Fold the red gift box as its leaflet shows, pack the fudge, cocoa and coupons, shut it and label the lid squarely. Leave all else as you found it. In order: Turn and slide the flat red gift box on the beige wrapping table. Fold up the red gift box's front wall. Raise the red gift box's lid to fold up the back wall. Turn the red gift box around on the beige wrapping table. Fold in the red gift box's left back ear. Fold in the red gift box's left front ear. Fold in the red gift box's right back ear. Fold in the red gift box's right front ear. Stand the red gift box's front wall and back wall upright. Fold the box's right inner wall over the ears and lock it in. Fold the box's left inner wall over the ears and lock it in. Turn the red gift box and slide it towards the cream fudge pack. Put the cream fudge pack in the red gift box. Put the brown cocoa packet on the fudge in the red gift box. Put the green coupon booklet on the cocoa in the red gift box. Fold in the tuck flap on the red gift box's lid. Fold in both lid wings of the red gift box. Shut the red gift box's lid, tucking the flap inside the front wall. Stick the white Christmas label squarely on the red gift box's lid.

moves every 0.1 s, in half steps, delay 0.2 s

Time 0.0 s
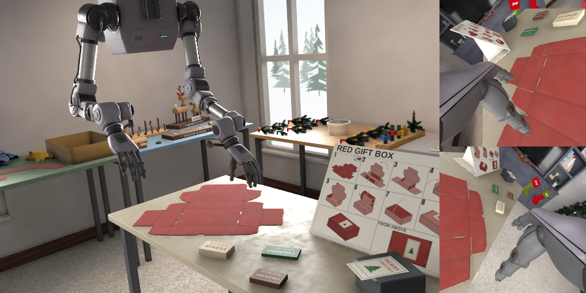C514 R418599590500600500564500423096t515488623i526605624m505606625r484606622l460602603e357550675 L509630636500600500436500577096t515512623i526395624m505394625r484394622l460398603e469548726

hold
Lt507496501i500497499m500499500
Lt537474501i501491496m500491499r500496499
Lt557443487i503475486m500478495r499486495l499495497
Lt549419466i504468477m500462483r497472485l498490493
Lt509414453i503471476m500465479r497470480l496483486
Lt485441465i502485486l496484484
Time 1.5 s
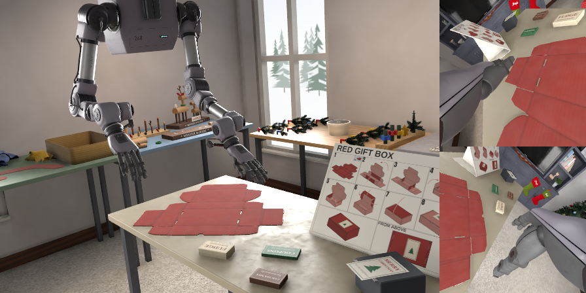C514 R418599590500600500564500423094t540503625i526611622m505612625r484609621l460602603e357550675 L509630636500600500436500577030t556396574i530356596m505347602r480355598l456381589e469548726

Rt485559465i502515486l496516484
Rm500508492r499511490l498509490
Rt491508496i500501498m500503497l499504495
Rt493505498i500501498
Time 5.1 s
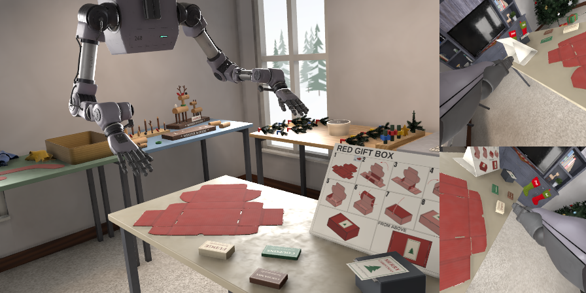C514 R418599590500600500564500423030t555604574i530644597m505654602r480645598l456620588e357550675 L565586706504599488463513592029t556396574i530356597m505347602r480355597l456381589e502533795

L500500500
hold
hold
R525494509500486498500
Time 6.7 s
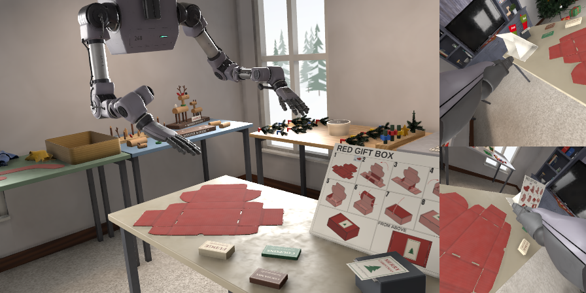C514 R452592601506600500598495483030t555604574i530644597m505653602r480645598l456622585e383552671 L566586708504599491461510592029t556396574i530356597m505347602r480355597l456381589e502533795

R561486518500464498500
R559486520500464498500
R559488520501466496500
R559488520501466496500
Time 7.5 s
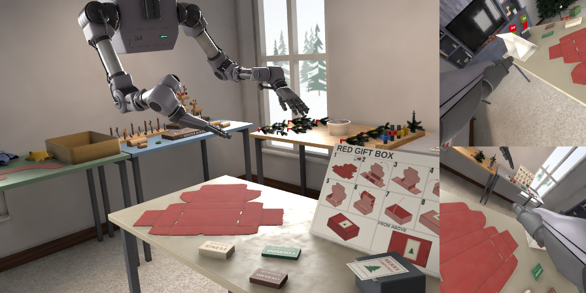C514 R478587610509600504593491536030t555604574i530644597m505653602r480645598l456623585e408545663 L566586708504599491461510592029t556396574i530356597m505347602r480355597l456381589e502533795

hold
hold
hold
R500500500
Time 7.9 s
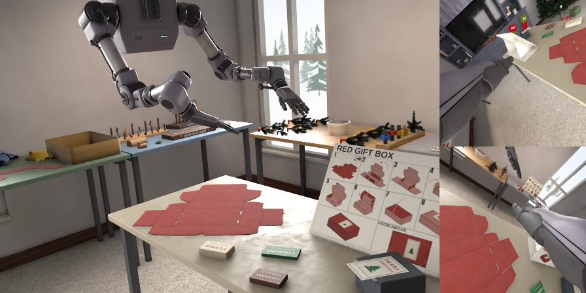C514 R482586611509599505589490545030t555604574i530644597m505653602r480645598l456623585e413543661 L566586708504599491461510592029t556396574i530356597m505347602r480355597l456381589e502533795

B495494497
B486485491
B476474484
B467465478
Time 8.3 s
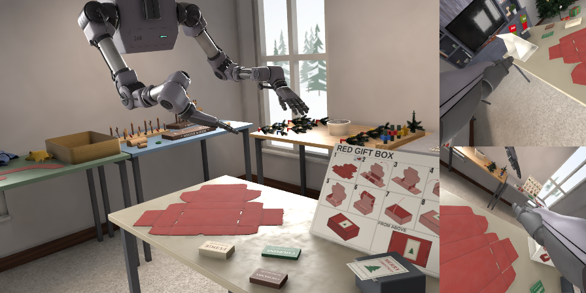C514 R479585611509599504589490544030t555604574i530644597m505653602r480645598l456623585e409543661 L563585706504599490462510592029t556396574i530356597m505347602r480355597l456381589e499533795

B461459474
B458456472
B458456472
B461459474
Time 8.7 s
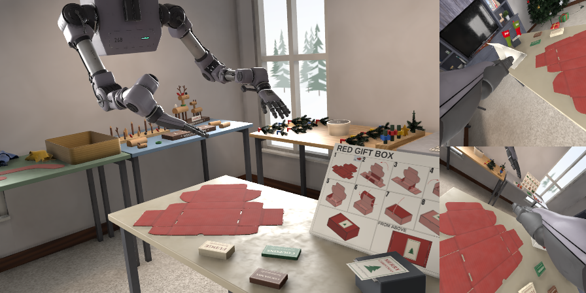C514 R451586609509599504592490538030t555604574i530644597m505653602r480645598l456623585e390543663 L541586698503599490468510594029t556396574i530356597m505347602r480355597l456381589e487533791

B466463477
B474471482
B482481488
B492492495
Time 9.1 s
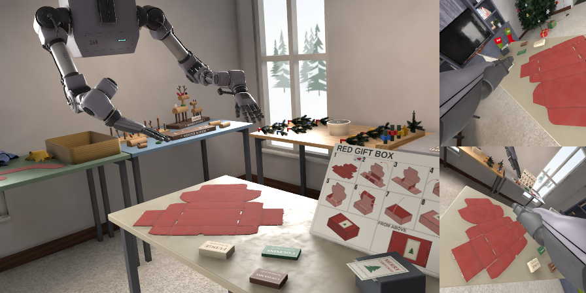C514 R416586608510599503595490530030t555604574i530644597m505653602r480645598l456623585e355543668 L513586690502599490475510596029t556396574i530356597m505347602r480355597l456381589e464533787

hold
hold
R500500500500500500500
hold
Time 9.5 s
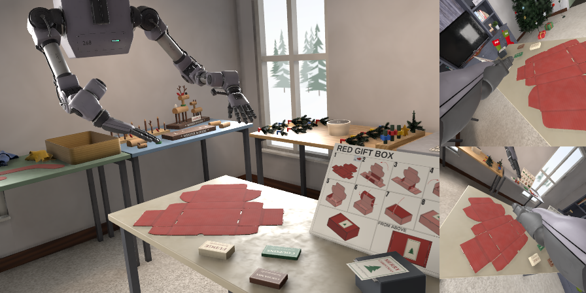C514 R413586608510599503595490529030t555604574i530644597m505653602r480645598l456623585e352543669 L510586690502599490476510597029t556396574i530356597m505347602r480355597l456381589e461533787

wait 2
R500502500 L500502500
R500508500e500508500 L500508500e500508500
R500518500e500518500 L500518500e500518500
R500526500e500528500 L500526500e500528500
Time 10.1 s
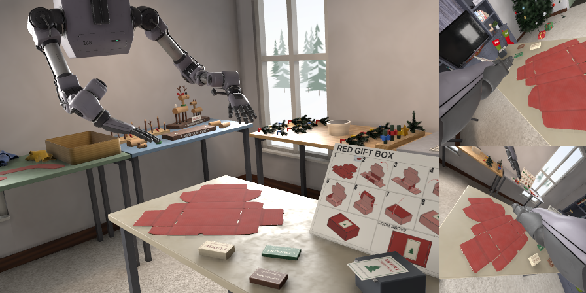C514 R413586608510599503595490529030t555604574i530644597m505653602r480645598l456623585e352543669 L510587690502599490476510597029t556396574i530356597m505347602r480355597l456381589e461533786

R500536500e500536500 L500536500e500536500
R500544500e500542500 L500544500e498544498
R500552500e498544500 L500552500e495548497
R500552500e498544500 L500550500e495548497
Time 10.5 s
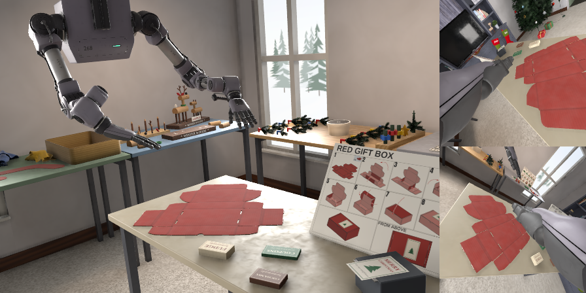C514 R413594608510599503595490529030t555604574i530644597m505653602r480645598l456623585e352551669 L510594690502599490476510597029t556396574i530356597m505347602r480355597l456381589e461541786

R500544500e500544500 L500544500e500544500
R500542500e500542500 L500542500e500542500
R500540500e500542500 L500542500e500542500
R500542500e500542500 L500544500e500542500
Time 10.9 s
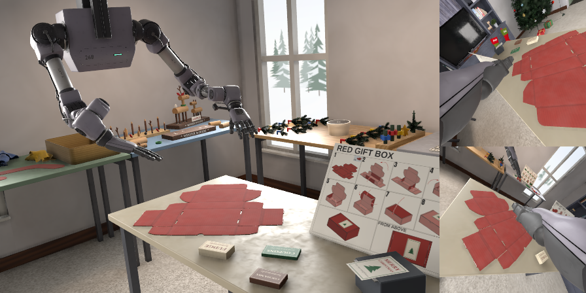C514 R413604608510599503595490529030t555604574i530644597m505653602r480645598l456623585e352560669 L510604690502599490476510597029t556396574i530356597m505347602r480355597l456381589e461550786

R500542500e500542500 L500542500e500542500
R500542500e500542500 L500540500e500542500
R500542500e500542500 L500540500e500540500
R500542500e500542500 L500542500e500542500
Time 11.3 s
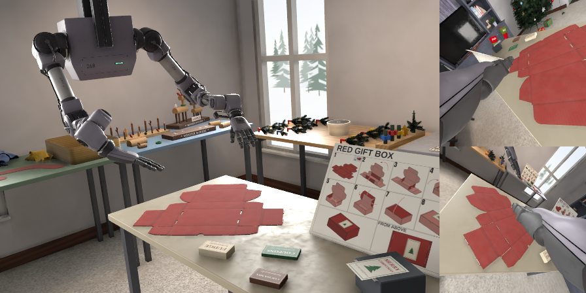C514 R413613608510599503595490529030t555604574i530644597m505653602r480645598l456623585e352569669 L510613690502599490476510597029t556396574i530356597m505347602r480355597l456381589e461560786

R500542500e500542500 L500542500e500542500
R500540500e500542500 L500540500e500540500
R500540500e500540500 L500542500e500540500
R500540500e500542500 L500540500e500540500
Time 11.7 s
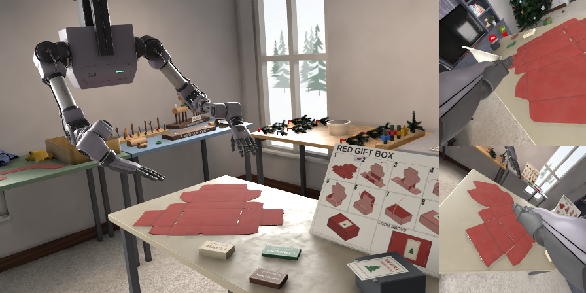C514 R413622608510599503595490529030t555604574i530644597m505653602r480645598l456623585e352578669 L510622690502599490476510597029t556396574i530356597m505347602r480355597l456381589e461568786

R500540500e500542500 L500540500e502540502
R500542500e500544500 L500542500e500542500
R500542500e500542500 L500542500e500542500
R500540500e500542500 L500540500e500540500
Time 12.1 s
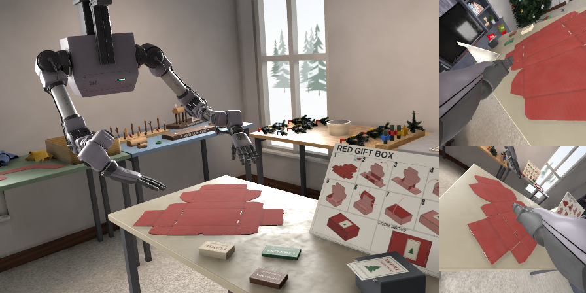C514 R413631608510599503595490529030t555604574i530644597m505653602r480645598l456623585e352587669 L510631690502599490476510597029t556396574i530356597m505347602r480355597l456381589e461577786

R500542500e500542500 L500542500e500542500
R500540500e500542500 L500540500e500540500
R500540500e500542500 L500540500e500540500
R500536500e500542500 L500536500e502538502
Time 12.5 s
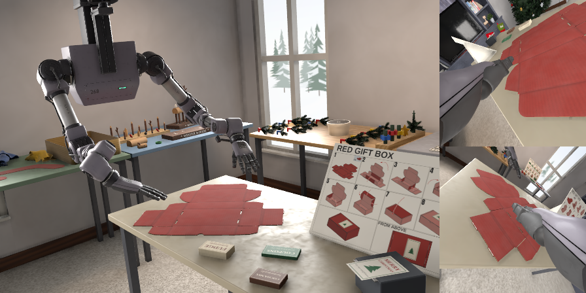C514 R413640608510599503595490529030t555604574i530644597m505653602r480645598l456623585e352596669 L510640690502599490476510597029t556396574i530356597m505347602r480355597l456381589e461586786

R500530500e502542500 L500530500e507534505
R500520500e502530500 L500520500e505524505
hold
hold
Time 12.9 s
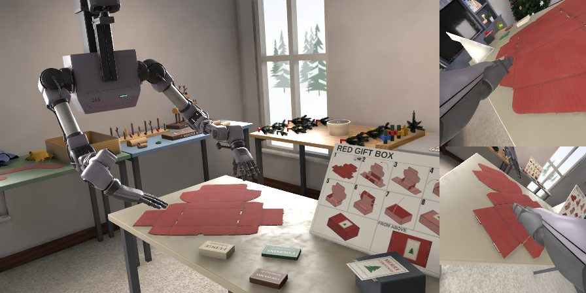C514 R413647608510599503595490530030t555604574i530644597m505653602r480645598l456623585e352604669 L510647690502599490476510597029t556396574i530356597m505347602r480355597l456381589e462594787

L500502500
hold
hold
R500534502 L501532504
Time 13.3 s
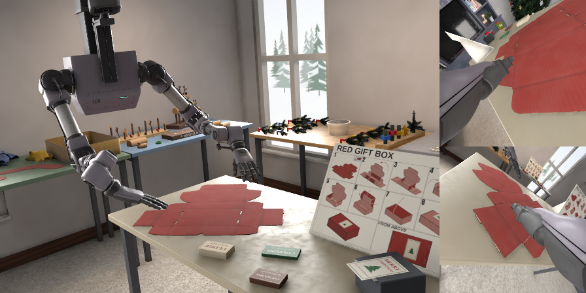C514 R413646608510599503595490529030t555604574i530644597m505653602r480645598l456623585e352604669 L510647690502599490476510597029t556396574i530356597m505347602r480355597l456381589e462594787

R501562504 L503560506
R497560506 L499558506
R498538502 L498540502500500498500
R502526500 L502526500
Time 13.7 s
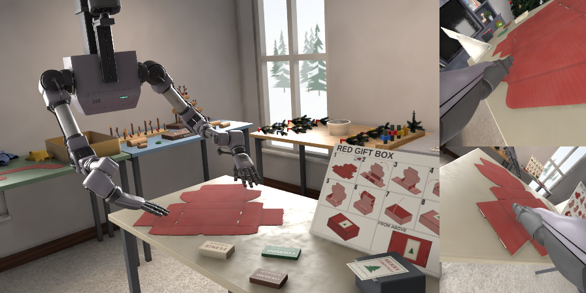C514 R412656609510599503595490529030t555604574i530644597m505653602r480645598l456623585e351604669 L510656691502599490476510597029t556396574i530356597m505347602r480355597l456381589e458597784

R502522500 L502522500
R500514500 L500514500
Rm500498502r500501499
L498506502m500503504
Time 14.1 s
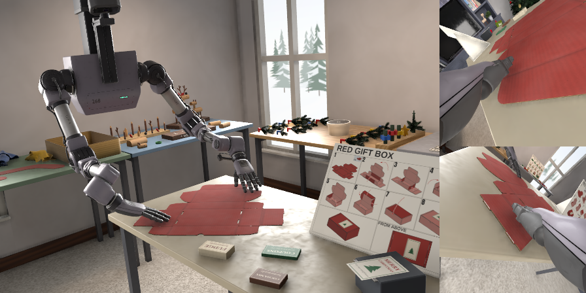C514 R413660609511599503595488530031t555604574i530644596m505656599r480645597l456623585e351604668 L511659690503599489476512596031t556396574i530356596m505344599r480355597l456381589e456599782

Rm500496504r500501499 L498506502m500504504
R497504505m500496505 L497506505m500504505
R477506523 L484506514504502501500m500505505
R452506547 L469506524504504501500
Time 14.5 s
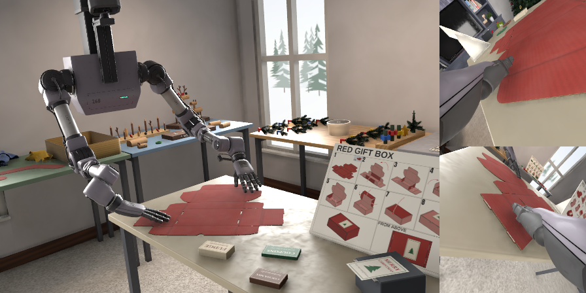C514 R413660609512599503595488529031t555604574i530644596m505656598r480647596l456623585e350604668 L511660690504599488476513596031t556396574i530356596m505344599r480355597l456381589e456599783

R436508563m500495506 L458508530505504503500m500505506r500501501
R432508562m500494507 L459508524505504503500i500501501
R433508557501498504500i500499501m500493508 L465508509504506501500i500501500m500505506r500501501
R431506556 L469506494504508501500i500501501m500507508
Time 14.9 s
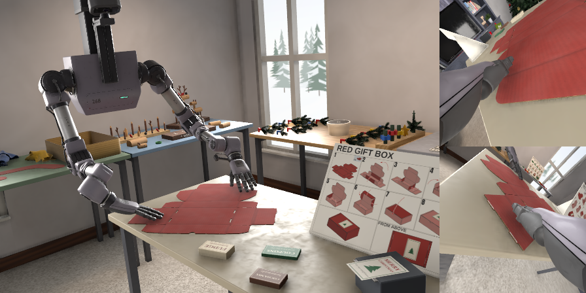C514 R403660619512599503595488529032t555604574i530644596m505656598r480647596l456623585e342610680 L505660694503599488478513597031t556396574i530356596m505344599r480354596l456380589e453597789

R431506554m500492509 L474508471504510501500m500507508r500501501
R432508550i500498502m500492509 L481506450504512501500i500501502m500507509
R443506538501496506500m500491510 L489506431506514503500i500501501m500508509
R455506528 L493506422506514503500i500501501m500507508r500501501
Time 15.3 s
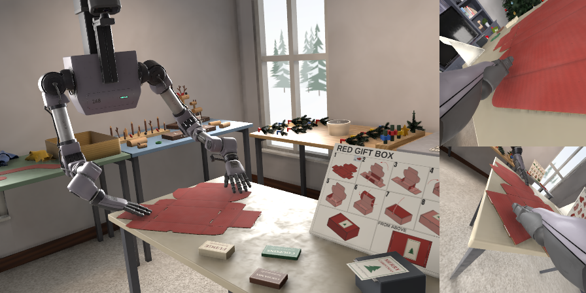C514 R390660630513599503595487529031t555604574i530644596m505656599r480647596l456623585e330613691 L500660689503599487484513598031t556396574i530356597m505345600r480355597l456380589e450601784

R468508518i500498502m500491510 L497508422506512501500m500506507
R474508518m500490510 L497508420506510501500m500507507
R480508513499498506500m500490511 L495508420506510501500m500507507
R484508512 L497508422506510501500m500507507
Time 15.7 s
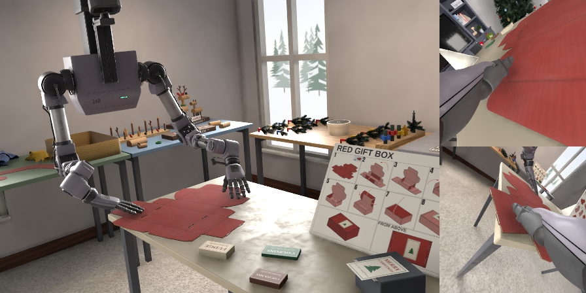C514 R384660634513599504594487530030t555604574i530643597m505655600r480647596l456623585e323614695 L500660672502599486493514599030t556396574i530357597m505345600r480355597l456380588e448607765

R488508516i500498502m500490511 L495508422508508501500m500508508
R493508519 L494508426508508501500m500508509
R494508517 L494508452m500508509
L494508487
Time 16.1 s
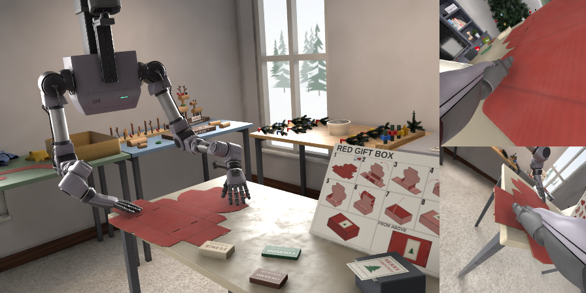C514 R382660636513599503594487530030t555604574i530642597m505655600r480647596l456623585e322614698 L500660655501599486499514599029t556396574i530357597m505346601r480356598l456380588e448608746

Ri500499501 Lm500508508
Rm500490510 Lr500499500
R493506505499496508500 L494506503
R492490499i500500501 L488492502508504503500
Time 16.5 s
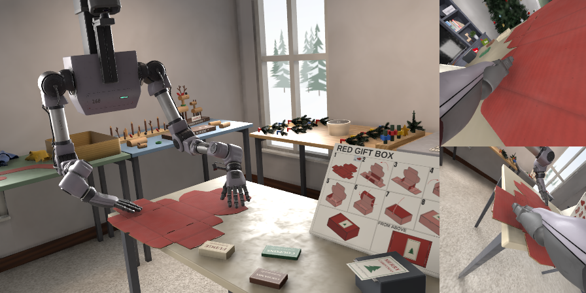C514 R382660637513599503594486530029t555604574i530642598m505654601r480647596l456623585e322614698 L499659653501599486499514599029t556396574i530357597m505347602r480355598l456380588e447608744

R488476489501498506500m500489510 L477480497506512503500
R486480472500502502500i500501499 L460482485504522501500m500506506
R486492454500506498500m500494505 L442490476502532502500
R484500444501506494500m500506495 L433498469500536502500m500496497
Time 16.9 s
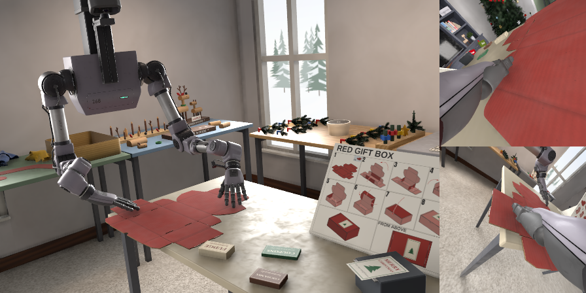C514 R381656635512599504594487531025t555604574i530642598m505646610r480647596l456623585e321614697 L496657652500599488505512599026t556396574i530357597m505353608r480355598l456380588e447608743

R486504443501506494500m500509492 L431502469498538502500m500493493
R487506445501508494500m500508492 L431502469496538503500
R487506445501508492500m500504496 L433500471496538503500m500497496
R484506444501506492500m500502498 L431502471498538502500
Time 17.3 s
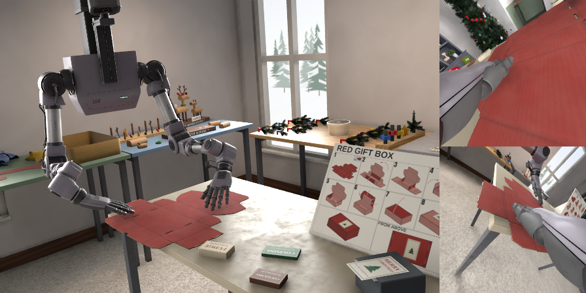C514 R378657623517599504595483525028t555604574i530643597m505651604r480647596l456623585e314613684 L480656645495599487533514593028t556396574i530357597m505348604r480355598l456380588e442609735

R484506444501506492500 L429504469498538502500
R486506443501508492500 L431502469498538502500
R487506445501508494500 L433502471496538503500
R487506445501506494500 L433502471496538503500
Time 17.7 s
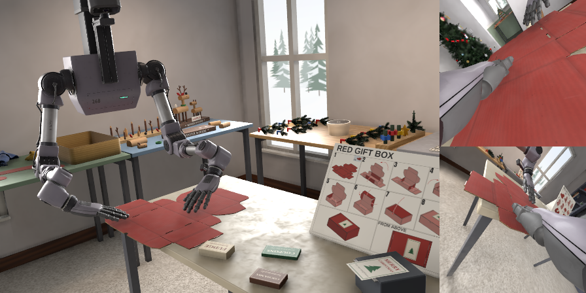C514 R375658611523597504595477520029t555604574i530643597m505653602r480647596l456623585e309610673 L465657639490599488558516580029t556396574i530357597m505347602r480355598l456380588e437607725

R487508445501506492500 L431502469498536502500
R485510446501506492500 L433504469498536502500
R485516450501506494500 L438512472498534502500
R489542465501504496500 L457530482498524502500
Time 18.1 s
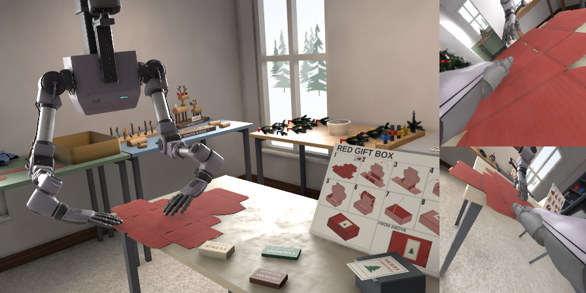C514 R373659601528596504595472516029t555604574i530643597m505653602r480647596l456623585e308607666 L452657633486598489575518564029t556396574i530357597m505347602r480355598l456380588e434605718

R495564478 L474544489500514502500
R499550492500502498500 L492534499
R500520500i500498503 L497520505i500501501m500502503r500503503
Ri500497504 Li500502503m500502503
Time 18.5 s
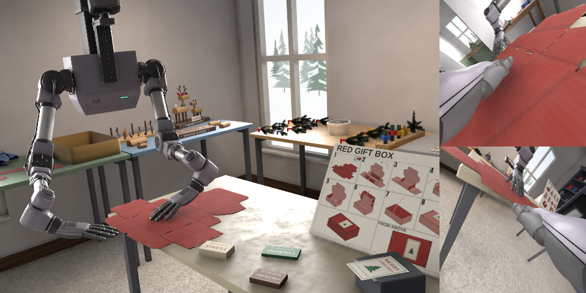C514 R371668593532595505594467514032t555604574i531648591m505653602r480647596l456623585e311604657 L445662629482598489584521550032t556396574i531355595m505343597r480353595l456380588e433601709

Lm500503505r500503503
R499504506i499495507 L497512505505500493500i500503504m500505506
R513504518i499492511 Li499504505m500507508r500504504
R528504530499498504500i499491511 Lm500507508
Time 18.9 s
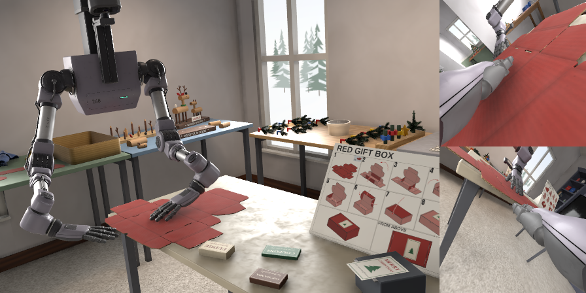C514 R371669593532594505594467513032t555604574i531649589m505653602r480647596l456623585e311604657 L444663629481597488584523550033t556396574i531354594m505343597r480353595l456380588e433601709

R542506543i499492510 Li499504505m500507508
R546504544499494506500i499492509 Lr500503504
R537496531499490508500i499492510 Li500504504m500507508r500502503
R519480506497486508500i499491510 Lr500503504
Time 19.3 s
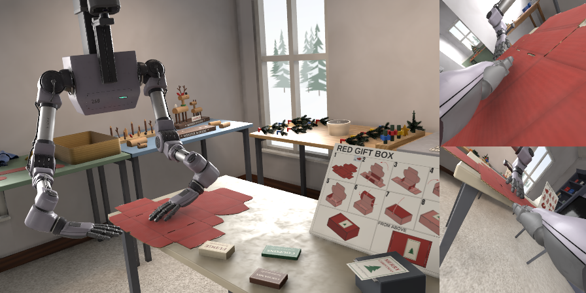C514 R376668597534594505593466513031t555604574i531647593m505653602r480647596l456623585e312606660 L444663628480597487584523549031t556396574i530356596m505344599r480355596l456380588e433601709

R506468481495480509500 Lm500508509
R502460467497474506500m500503497
R512452466497468505500i499494505m500504496 Lm500508509
R525448474499464504500i500502498m500505494 Lm500509510l500498498
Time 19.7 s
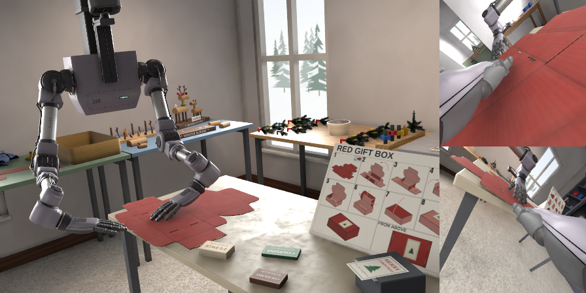C514 R379662596531595509591468526025t555604574i530638602m505650606r480647596l456623585e318604655 L444662629480597487583523550031t556396574i530356596m505345600r480355597l456379588e433601709

R541456492500462502500i501506494m500502498
R549464505500466502500m500501499 Lm500509510l500500499
R558474524498474502500i500503496 Li499504504m500510510r500503503l500499499
R558488539499486506500 Lm500510511
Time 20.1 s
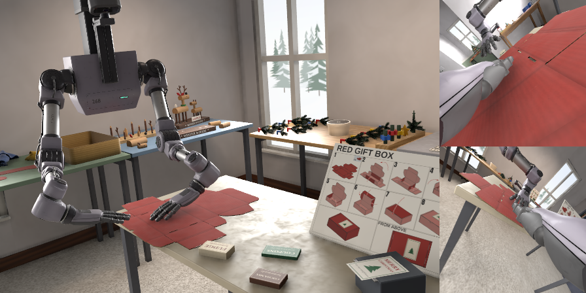C514 R387653593527595516581469549029t555604574i530642598m505654601r480647596l456623585e331596644 L444662629480597487584523549030t556396574i530356596m505345600r480355597l456378586e433601709

R553504547493494511500
R540510539490500515500 Li499504504m500510511l500499499
R508490511488500518500 Li499505505m500510510
R473464479490500515500 Lm500509510
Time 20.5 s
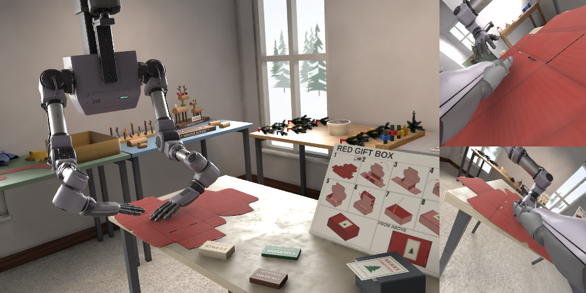C514 R397652600521597514579475556030t555604574i530643597m505654602r480647596l456623585e339598648 L444662629480597487584524549030t556396574i530357597m505345600r480356598l456377585e433601709

R454454462488500516500 Lm500510510
R452456462486500518500 Li499505506m500511511
R470456472487502522500 L499516508
R489446479485502526500 Lm500511511
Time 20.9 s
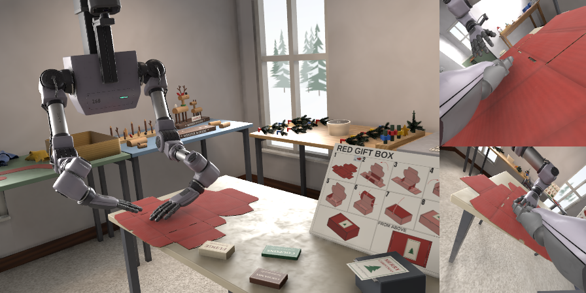C514 R390644594507600504582492557030t555604574i530643597m505654602r480647596l456623585e339599650 L444662629480597487584524549030t556396574i530357597m505346601r480356598l455377584e433601709

R507440489483502526500 Li500503504m500511511
R513438494481502525500 Lm500512511
R510462499488502518500
Li500503503m500512512
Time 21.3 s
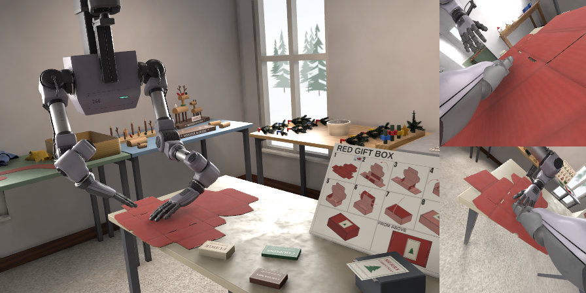C514 R389632590489599492582514555030t555604574i530643597m505654602r480647596l456623585e348596650 L444662629480597487584524549030t556396574i530357597m505346601r480356598l455377584e433601709

Li499504504
R499502504 Lm500513513
R497504505502502498500
R482524504505510489500 L497516508507496493500i500503503r500502502
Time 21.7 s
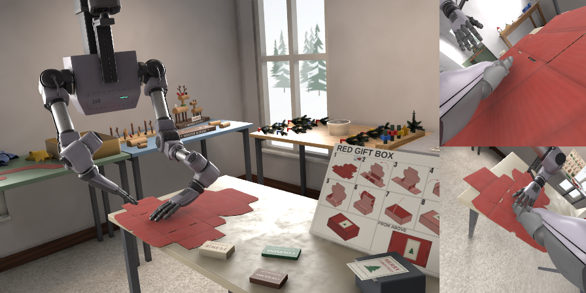C514 R390630590485598490582518554030t555604574i530643597m505654602r480647596l456623585e350596650 L444662629480597487584524549030t556396574i530357597m505346601r480356598l455377584e433601709

R465546507507518481500 L493516509
R455556510509522477500 L489516508507494491500m500513513
R455556510509524475500 L487516508509494491500r500502502
R455556508510524472500 L485516506509494493500r500502502
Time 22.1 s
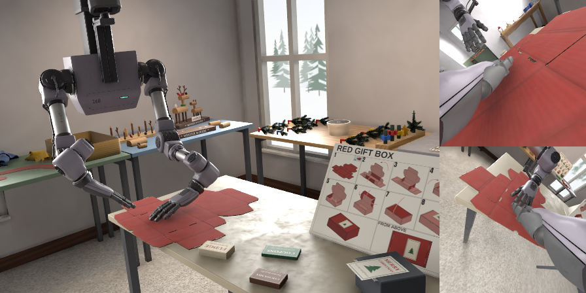C514 R385638591496600496589506546030t555604574i530643597m505654602r480647596l456623585e338601652 L443662629480597486583524551029t556396574i530358598m505346602r480356598l455377584e432601710

R455556508510524472500 L484518504
R453556508509524475500 L482518504509496491500r500502502
R455556508509524475500 L483516506509494491500
R455556508509524475500 L485518508i500502502
